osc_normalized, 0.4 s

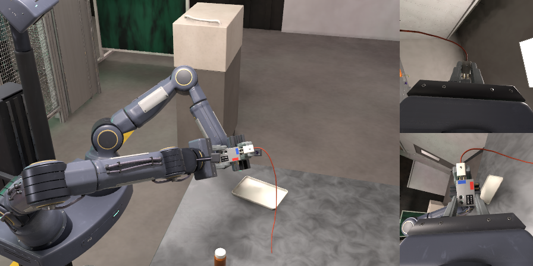R 527 166 253, 29 89 -35, 42 -45 -79, 39. L 587 213 267, 55 -57 62, -43 45 79, 21. Camera 936 -812 951, -39 77 -50, 90 45 0

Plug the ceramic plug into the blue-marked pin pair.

[0.000, 0.000, 0.000, 0.000, 0.000, 0.000, 1.00, -0.031, -0.015, -0.009, 0.000, 0.000, 0.000, 1.00]
